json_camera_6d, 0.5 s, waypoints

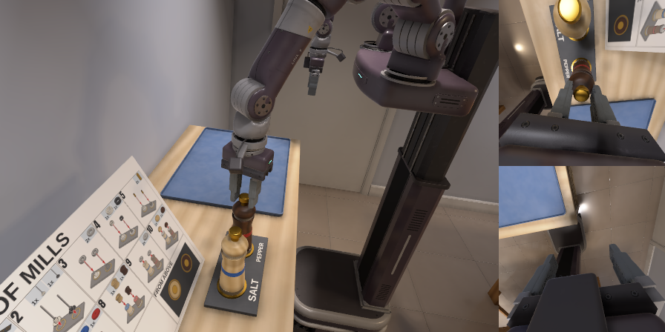R 247 -309 1239, -7 85 52, 16 -50 85, 94. L -11 69 684, -8 85 52, -90 -29 33, 33. Base. Camera 1431, 8 -85 -52
{"right": {"position": [0.247, -0.309, 1.239], "rotation": [-0.985, -0.144, 0.095, 0.156, -0.505, 0.849], "gripper": 0.094}, "left": {"position": [-0.011, 0.069, 0.684], "rotation": [-0.431, 0.441, -0.787, -0.899, -0.286, 0.332], "gripper": 0.033}, "base": [0.000, 0.000, 0.000]}

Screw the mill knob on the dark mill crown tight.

{"right": {"position": [0.247, -0.309, 1.239], "rotation": [-0.985, -0.146, 0.095, 0.157, -0.509, 0.847], "gripper": 0.094}, "left": {"position": [-0.003, 0.045, 0.675], "rotation": [-0.431, 0.438, -0.789, -0.899, -0.286, 0.332], "gripper": 0.042}, "base": [0.000, -0.001, 0.000]}
